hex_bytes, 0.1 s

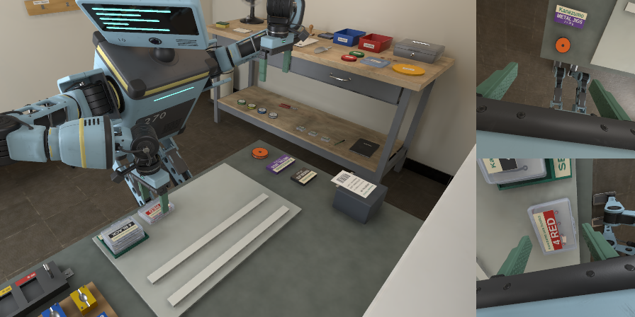R -227 637 684, 1 100 1, -77 0 64, 77. L 129 370 1025, 0 100 0, -69 0 -72, 110. Base. Camera 687, 1 57 82, 100 -2 0

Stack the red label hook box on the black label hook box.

8007F88418008008004BB800800800800800800000800800800
